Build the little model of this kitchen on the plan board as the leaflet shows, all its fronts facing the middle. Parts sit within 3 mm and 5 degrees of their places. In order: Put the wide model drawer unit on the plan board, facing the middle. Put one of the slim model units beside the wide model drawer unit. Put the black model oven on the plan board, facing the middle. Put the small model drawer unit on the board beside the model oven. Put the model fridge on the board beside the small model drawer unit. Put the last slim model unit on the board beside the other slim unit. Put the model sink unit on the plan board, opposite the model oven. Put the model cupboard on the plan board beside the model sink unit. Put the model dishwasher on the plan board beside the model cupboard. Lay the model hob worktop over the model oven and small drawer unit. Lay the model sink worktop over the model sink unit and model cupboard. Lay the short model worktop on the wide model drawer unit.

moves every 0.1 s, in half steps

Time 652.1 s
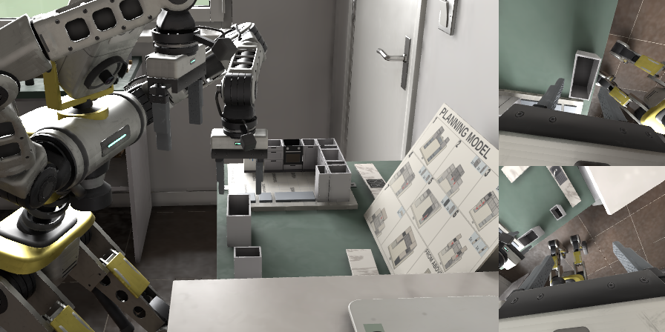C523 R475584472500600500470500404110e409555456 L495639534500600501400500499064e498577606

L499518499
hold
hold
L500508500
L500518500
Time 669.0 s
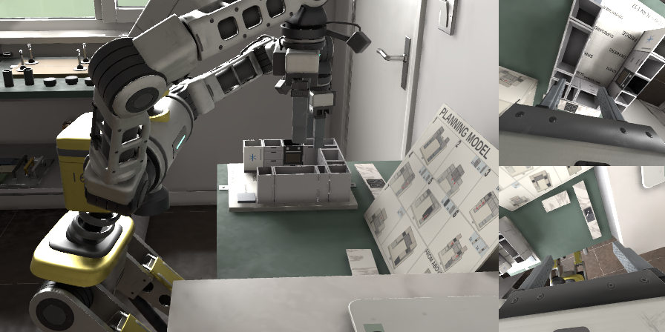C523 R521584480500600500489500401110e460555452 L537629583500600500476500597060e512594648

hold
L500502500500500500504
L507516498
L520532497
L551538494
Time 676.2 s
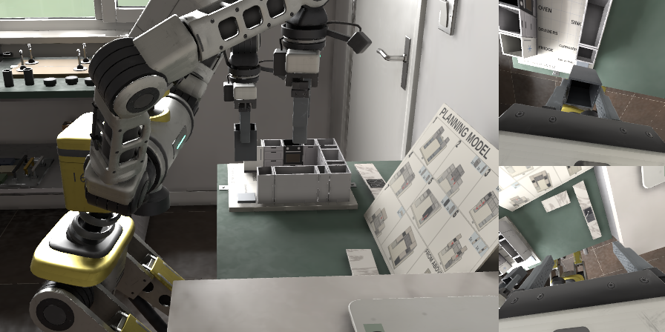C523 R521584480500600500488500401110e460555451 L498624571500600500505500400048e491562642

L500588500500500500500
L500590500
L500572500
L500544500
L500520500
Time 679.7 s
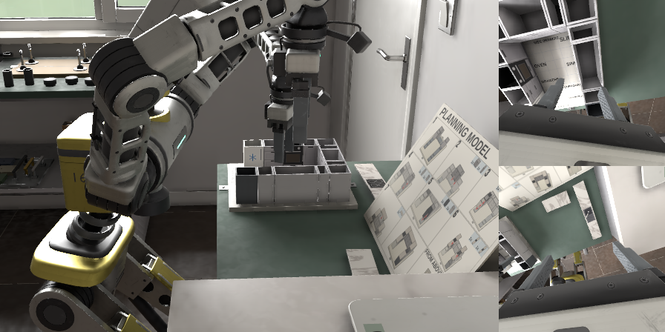C523 R521584480500600500489500401110e460555452 L524635578499600500458500409064e502576647

L629500536501572499500e530534495
L631500538500572497500e534532488
L631500535500572497500e535526478
L628500535500572497500e539526468
L624500533501570499500e540524458
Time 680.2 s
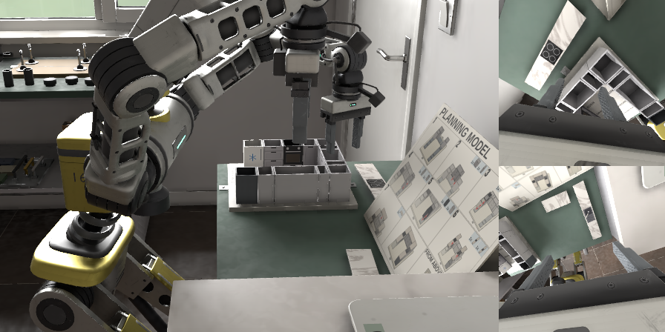C523 R521584480500600500488500401110e460555451 L559635588499600500410499456064e512584642

L615500531501564499500e539518451
L582500519500546497500
L547500509500526497500
L521498504500512497500
hold
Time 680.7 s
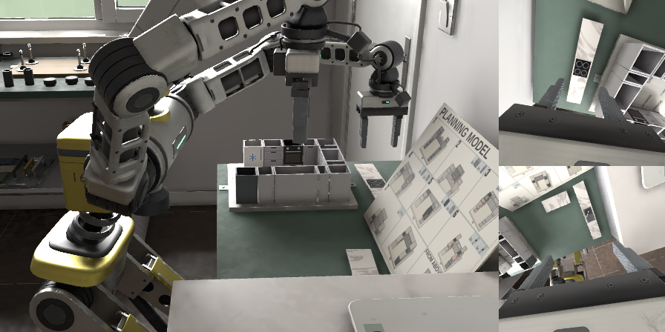C523 R521584480500600500489500401110e460555452 L578636593500600500400500491064e518588634

hold
hold
L500510500
L500526500
L500554500
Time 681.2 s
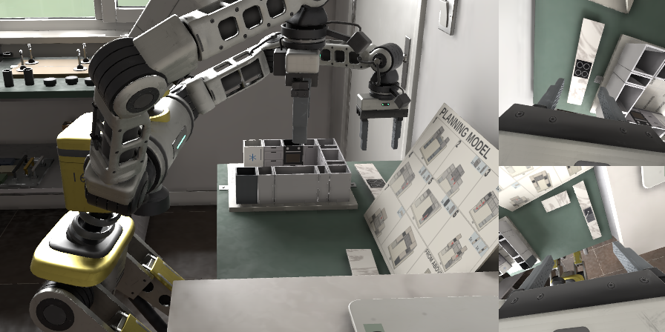C523 R521584480500600500489500401110e460555451 L578638593500600500400500491064e518588634

L501578499
L500588500
L500584500
L500562500
L500536500
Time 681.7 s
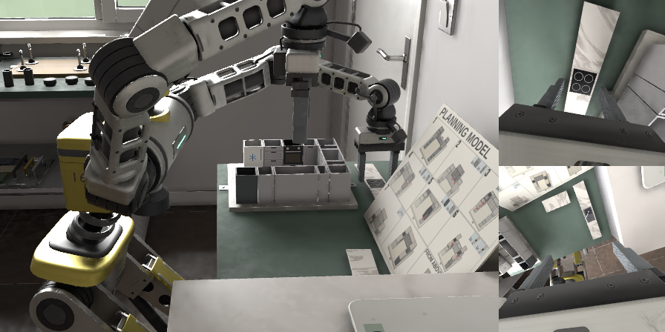C523 R521584480500600500489500401110e460555451 L578659593500600500400500491064e520597636

L500514500
hold
L500500500
L500500500500500500478
hold
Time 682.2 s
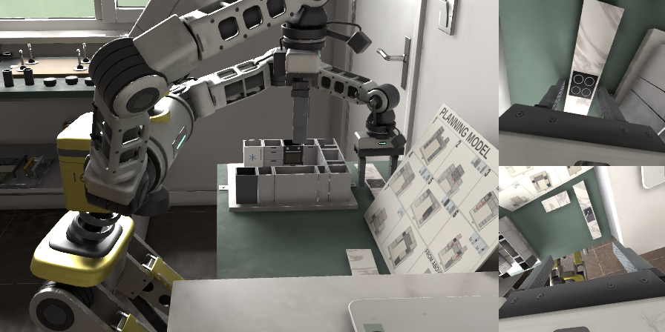C523 R521584480500600500489500401110e460555451 L578661593500600500400500491049e521598637

hold
hold
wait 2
L500480500500500500490
L500456500
L497420500500498500500e491462494
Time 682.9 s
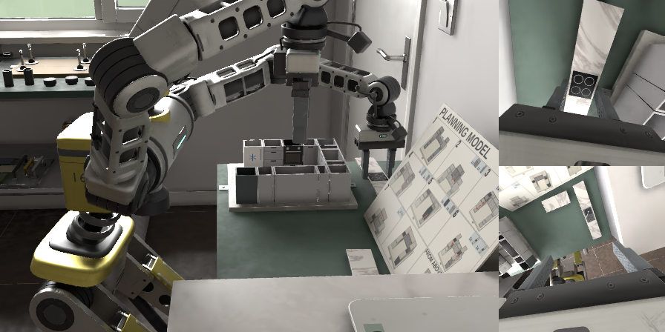C523 R521584480500600500489500401110e460555451 L578654593500600500400500491048e520596637

L489398503500492500500e486452497
L463406515500470500500e471454522
L435430529499446501500
L413462541499426501500
L399488544500414503500
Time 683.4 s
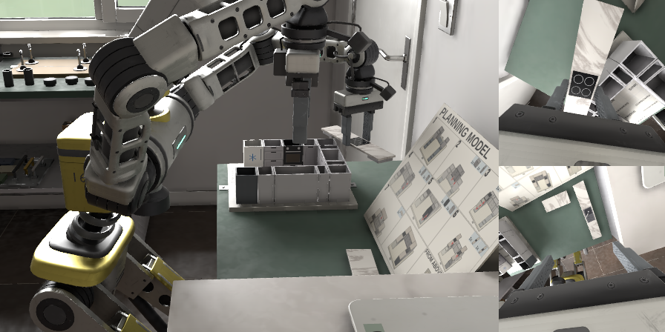C523 R521584480500600500489500401110e460555452 L562635600501600500415500447048e510586646

L393500547500410503500
L393502547501408501500e423510573
L392502548501408501500e420518568
L395502545499412501500e420532562
L409502540499424501500
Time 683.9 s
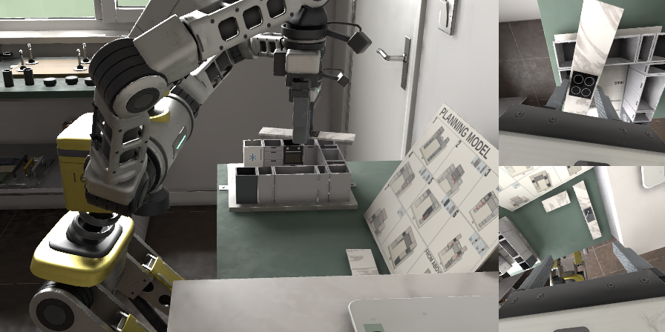C523 R521584480500600500488500401110e460555451 L533636613501600499482500402048e489591666

L428502531500440503500
L458510518501464501500
L483516506501486501500
L497512500
hold
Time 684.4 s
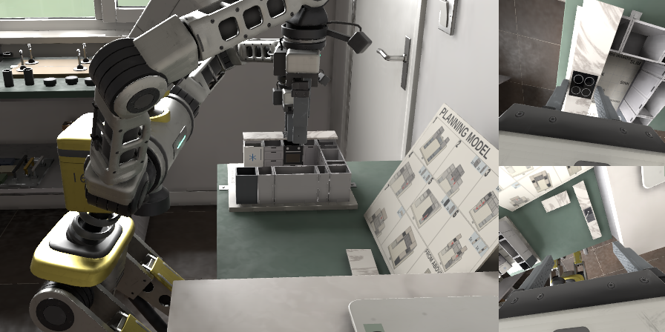C523 R521584480500600500489500401110e460555452 L526638616500600500505500400048e482597671

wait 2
L501502501
L501508501
L500510500
L500510500
L499510501
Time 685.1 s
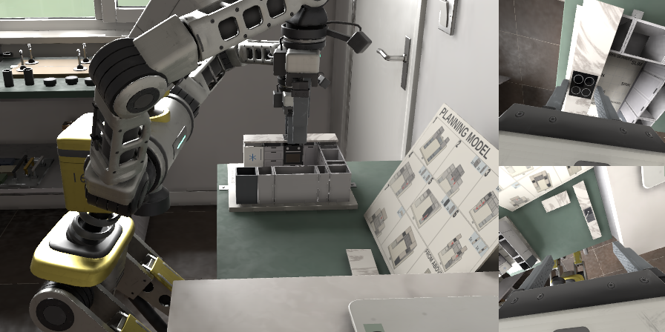C523 R521584480500600500489500401110e460555452 L526640616500600500505500400048e482598671

L499512501
L500512500
hold
L500502500
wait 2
L500502500500500500512
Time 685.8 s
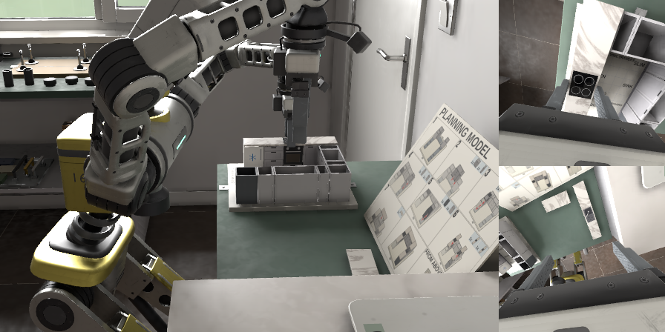C523 R521584480500600500489500401110e460555452 L526642616500600500505500400048e481599671

hold
hold
hold
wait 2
L500476500
L500450500
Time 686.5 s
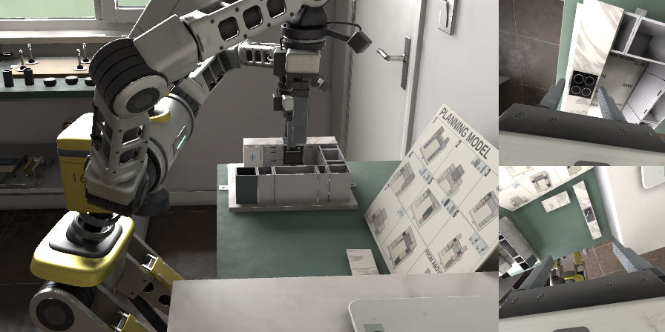C523 R521584480500600500489500401110e460555452 L526640616500600500505500400060e481598671

L500440500
L500444500e501474493
L500466500e500480494
hold
hold
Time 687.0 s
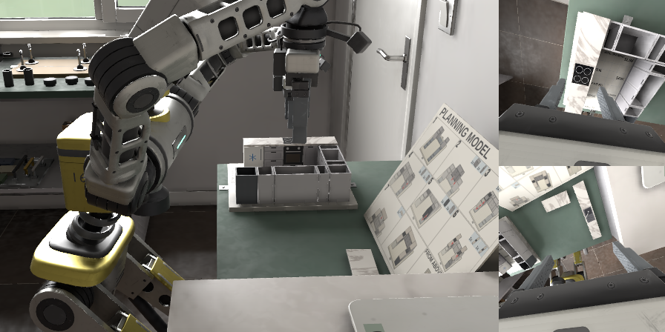C523 R521584480500600500489500401110e460555452 L526629616500600500505500400060e482593670

hold
B499500499
B499500491
B499500477
L501500499 B498500460
R499500499 B497500447
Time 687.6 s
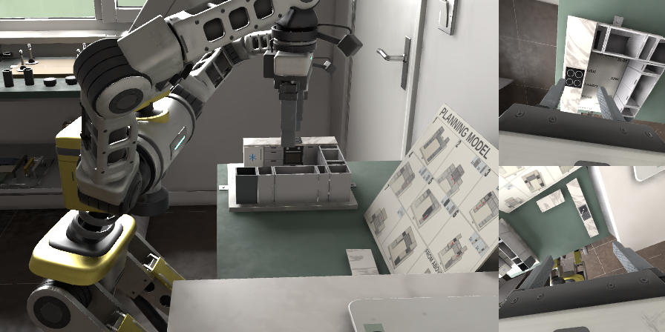C523 R516584474500600500482500402110e453555450 L530629610500600500498500400060e489593667

L500498497 B497500438
R499500499 B497500434
B497500434
B497501439
B498501448
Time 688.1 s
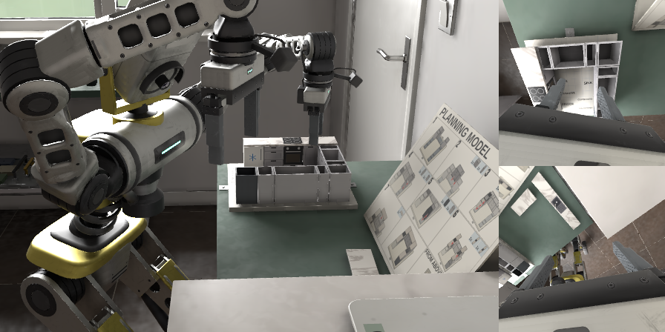C523 R494584458500600500459500409110e427555449 L540629586500600500474500403060e514593651

B498500461
B499500476
R501500501
L500502503
hold
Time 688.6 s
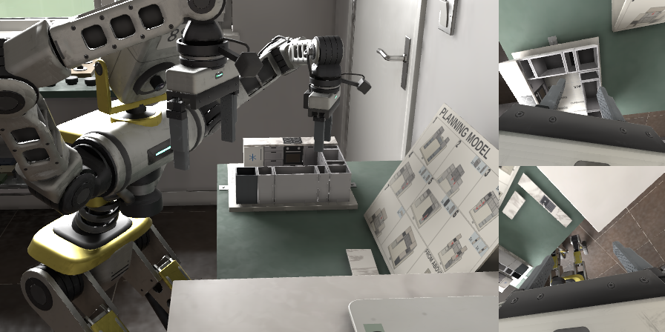C523 R486584454500600500452500413110e419555451 L542629578500600500467500406060e522593644

hold
hold
L500518500500500500504
L500534494
L495532470500496500500
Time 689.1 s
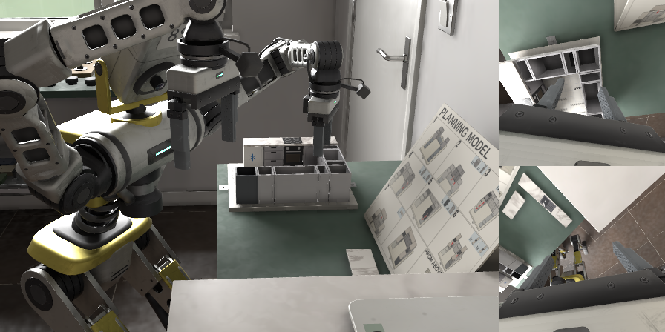C523 R486584454500600500452500412110e419555451 L542633578500600500467500406064e522595645

L493518441500494500500
L490506407500492500500
L487502381500488500500e541430400
L485500372500486500500e536430382
L485500369500486500500e529444375
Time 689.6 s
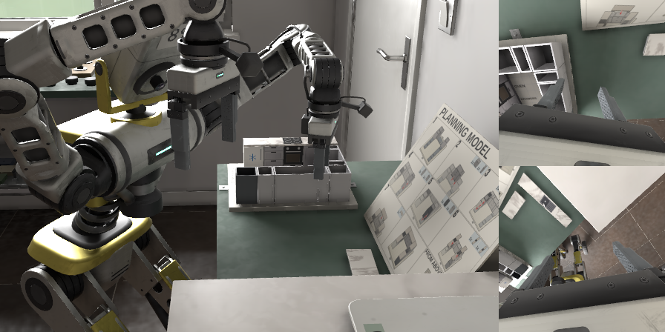C523 R486584454500600500452500412110e419555451 L539636552500600501476501403064e531580623

L485500366497486500500e521460372
L485498366497486500500e512472373
L485498369499486499500e502480371
L485500369499486499500e494490371
L487500367497486500500e485500372
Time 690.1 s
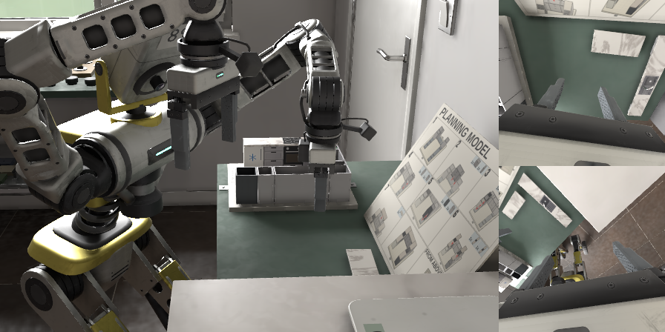C523 R486584454500600500452500412110e419555451 L535636519500600501487501401064e534573587

L487498367497486500500
L487498367499488499500
L487498370500488500500
L487498384500488500500
L490498398499488499500
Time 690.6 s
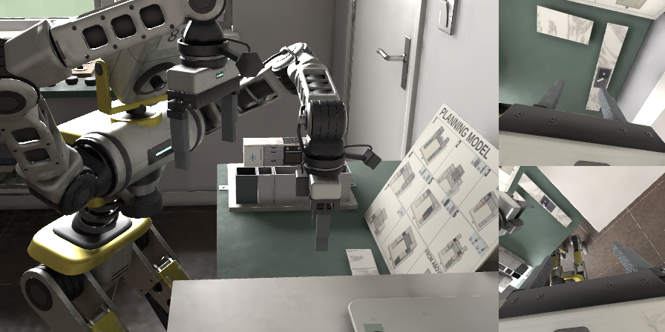C523 R486584454500600500452500413110e419555451 L531636480500600501501501400064e524579552

L492498420497490500500
L496500446
L500498472499498499500
hold
hold
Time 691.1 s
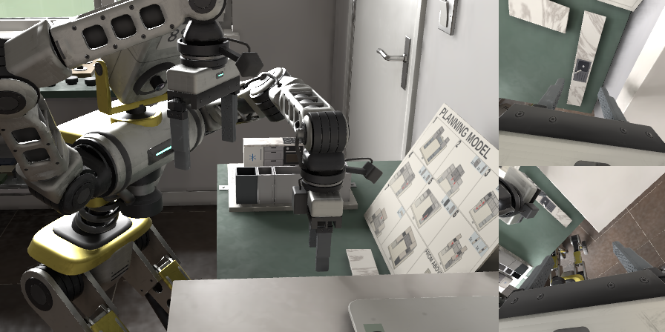C523 R486584454500600500452500412110e419555451 L529635467500600500505500400064e514587538

hold
hold
hold
L503500500
hold
hold
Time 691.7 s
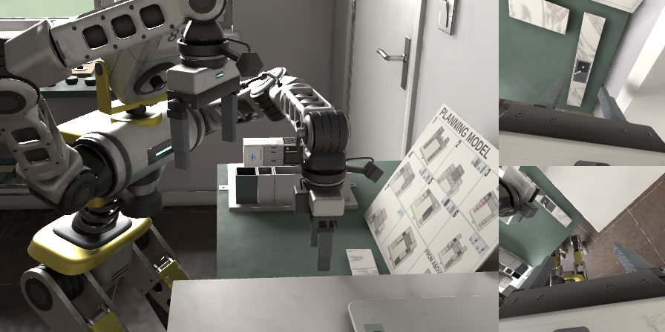C523 R486584454500600500452500412110e419555451 L530635468500600500505500400064e514587538

hold
L500510500
L500526500
L500554500
L500578500
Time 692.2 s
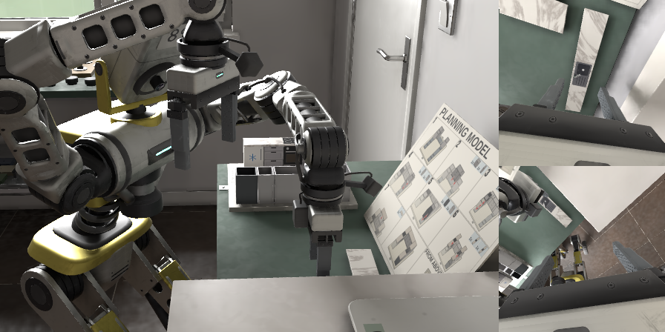C523 R486584454500600500452500412110e419555451 L530644468500600500505500400064e516589538

L500588500
L500584500
L500560500
L500534500
L500514500
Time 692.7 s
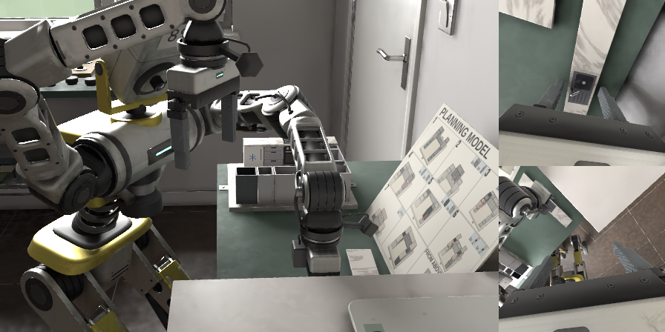C523 R486584454500600500452500412110e419555451 L530661468500600500505500400064e520596538

hold
hold
L500500500500500500478
hold
hold
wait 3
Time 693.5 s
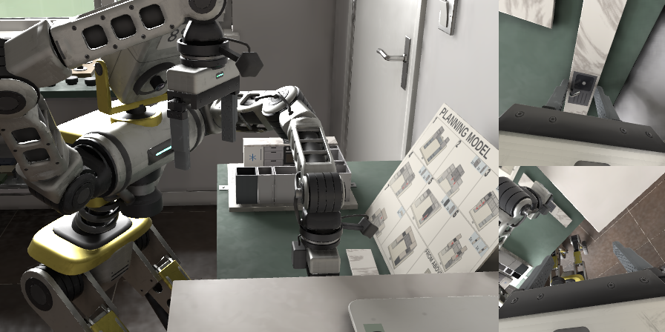C523 R486584454500600500452500412110e419555451 L530661468500600500505500400048e520596538

L500480500500500500490
L499456504500504500500
L499424521500518500500
L498402542500536500500
L498404574500562500500e531426577
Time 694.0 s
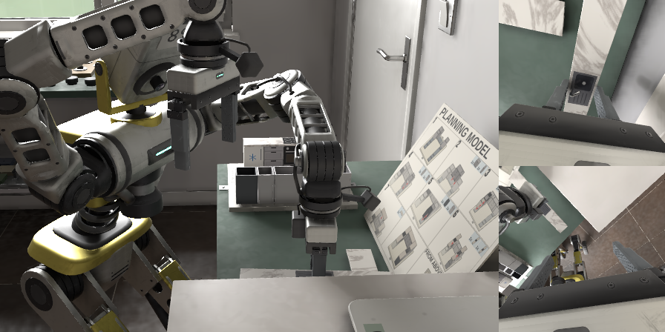C523 R486584454500600500452500412110e419555451 L529646472500600500491500400048e522587544

L496426599501586501500e543434603
L495460612501596501500
L493488616501598501500
L495500617501600501500
L496502616501602501500
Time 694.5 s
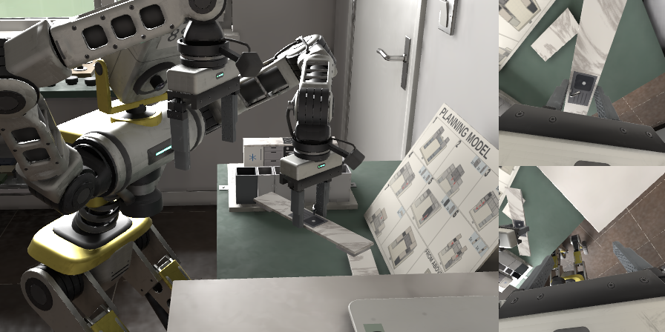C523 R486584454500600500452500412110e419555451 L528635502500600499417500444048e534578574

L496502616501600501500
L495502617501600501500
L493502616501600501500e512526612
L495502615503600500500e503528612
L496500616501600499500e495536609
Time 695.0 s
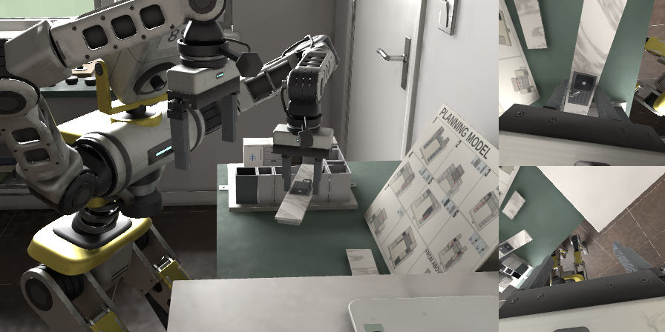C523 R486584454500600500452500412110e419555451 L527635533500600499406501535048e539584605

L495502617501600501500e486544612
L495502617501600501500e475548609
L496502613501600501500e465550608
L494502603503590500500
L494502589503576500500
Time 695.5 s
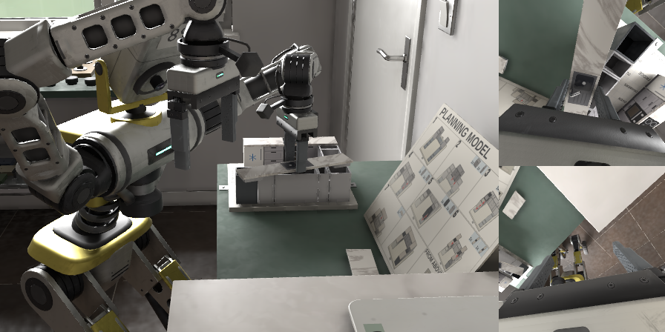C523 R486584454500600500452500412110e419555451 L525635564501600499471501596048e532597635

L498510557501550501500
L499516527501522501500
L500510508501508501500
L499504501501502501500
hold
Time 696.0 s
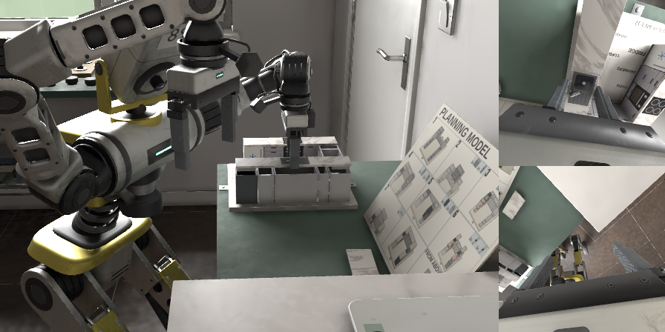C523 R486584454500600500452500413110e419555451 L525638572500600500495500600048e527602642

hold
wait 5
L500502500
L500508497
L500510497
L500510500
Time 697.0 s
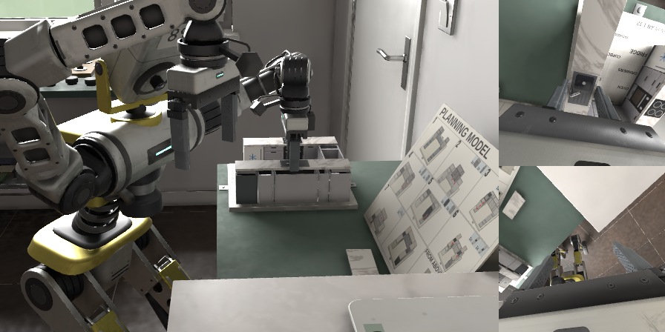C523 R486584454500600500452500412110e419555451 L525639572500600500495500600048e527602642

L500510500
L500512500
L500512500
hold
L500502500
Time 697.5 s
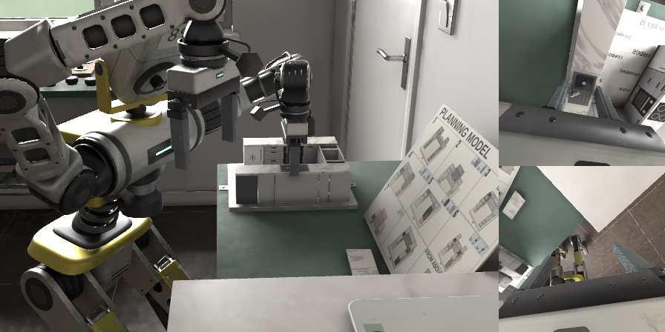C523 R486584454500600500452500412110e419555451 L525642572500600500495500600048e527603642

hold
hold
L500502500500500500512
hold
hold
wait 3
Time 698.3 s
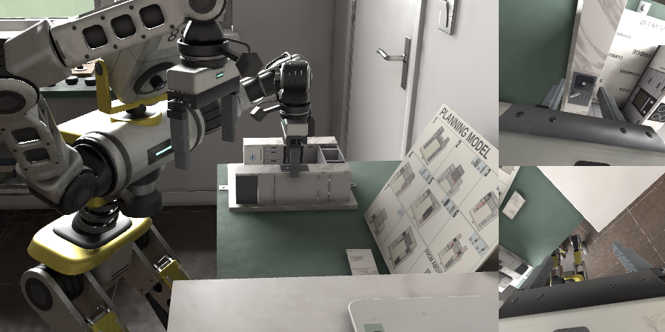C523 R486584454500600500452500412110e419555451 L525642572500600500495500600060e527603642

L500480500
L501458499
L504436490500494500500
L508426477500486500504e515458467
L523448444500468500500e526450447
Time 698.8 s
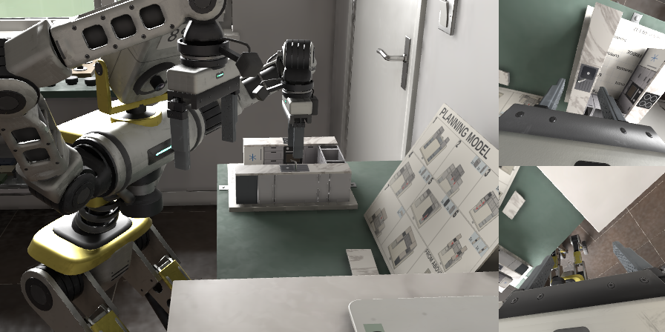C523 R486584454500600500452500413110e419555451 L526628568500600500487500599064e529598638

L537478410500448500500
L546496389500434500500
L549502380500428500500
L549502378500426500500
L550502376499426499500
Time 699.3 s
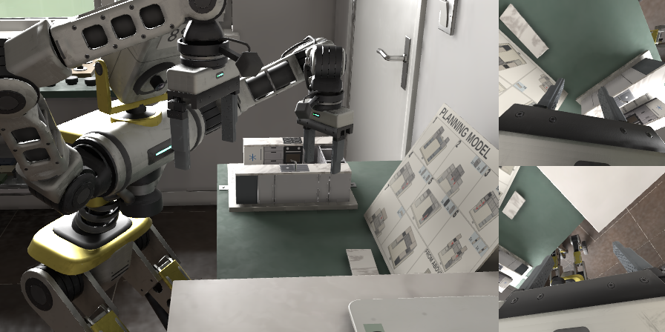C523 R486584454500600500452500412110e419555451 L539626537499600501430499571064e539587611

L550502376500426497500e507474384
L550504376499426499500e497478380
L550510376499428499500e490490379
L549524383499432499500
L538550409499446499500
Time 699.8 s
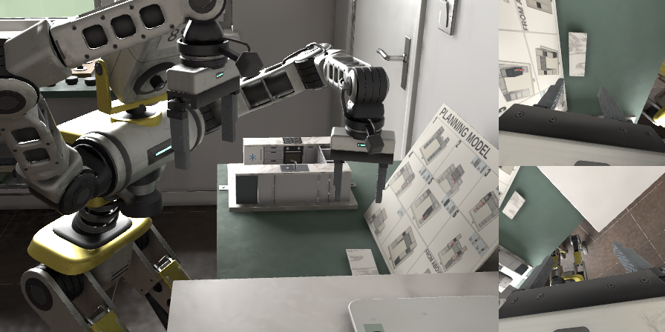C523 R486584454500600500452500412110e419555451 L551628507499600501402499518064e538583577

L526572439499462499500
L515564470499480499500
L507542490
L501520499
hold
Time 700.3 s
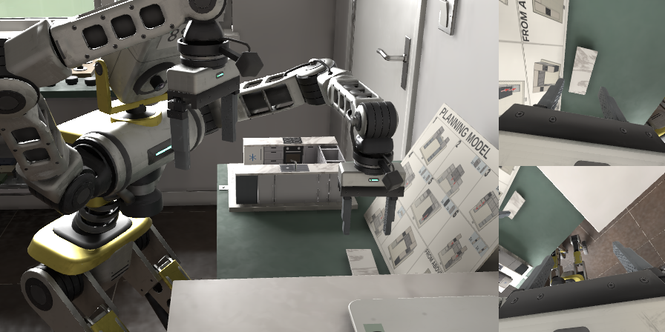C523 R486584454500600500452500412110e419555451 L555641499500600500400500500064e538589569

hold
hold
L500514500
L501534501
L500566503
L499586501
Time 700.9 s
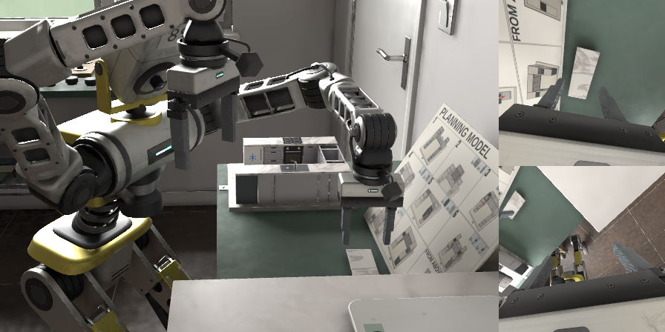C523 R486584454500600500452500412110e419555451 L555647499500600500400500501064e540593570

L500574500
L501546499
L500520500
hold
hold
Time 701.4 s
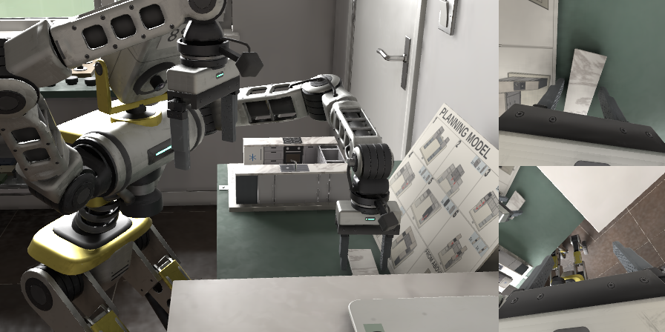C523 R486584454500600500452500412110e419555451 L555661499500600500400500501064e541598570

L500500500500500500478
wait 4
L500500500500500500492
hold
hold
L500482500
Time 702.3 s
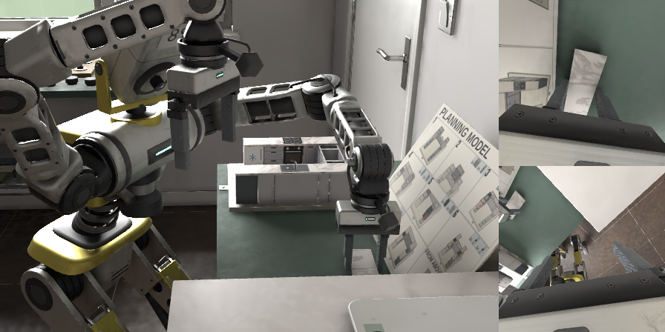C523 R486584454500600500452500412110e419555451 L555660499500600500400500501048e541598570

L500458503
L500424520
L498402542
L497406572500498500500e498446571
L494426598
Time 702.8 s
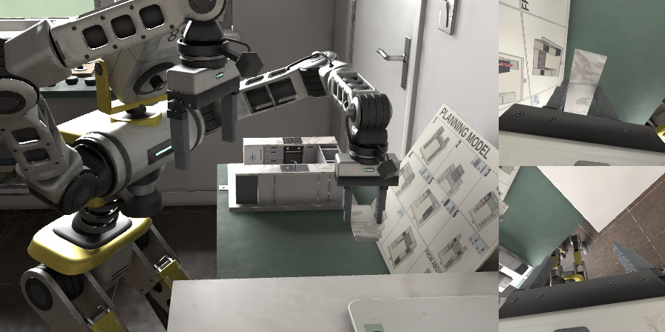C523 R486584454500600500452500412110e419555451 L554639511500600499400500500048e541588579

L495460612501498501500
L495488615
L495500615501498501500
L495502615
L495502615500498500500
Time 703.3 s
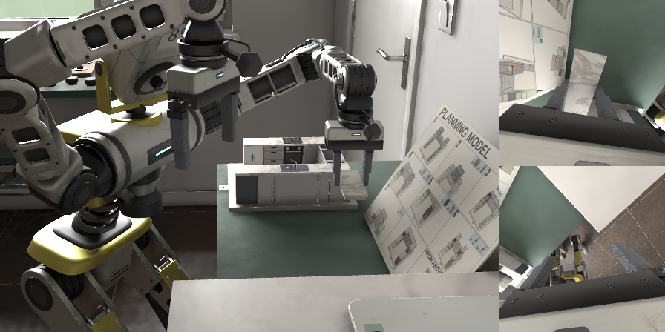C523 R486584454500600500452500412110e419555451 L553635542500600499400500498048e540587610

L496502616e469520607
L496502616503498500500
L495502615
L496502613501498501500
L496500613
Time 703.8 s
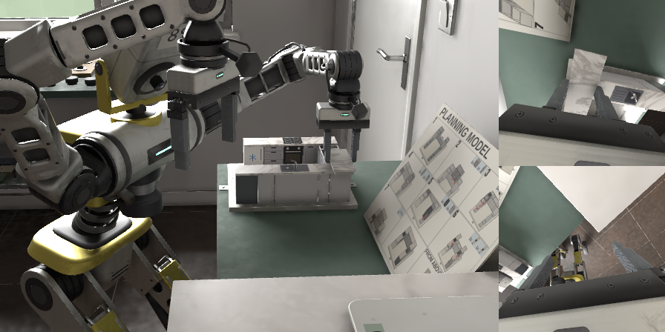C523 R486584454500600500452500412110e419555451 L551636573500600499400500496048e529596638

L496500613500498500500
L495502606
L497502581501498501500
L498502551
L499510524
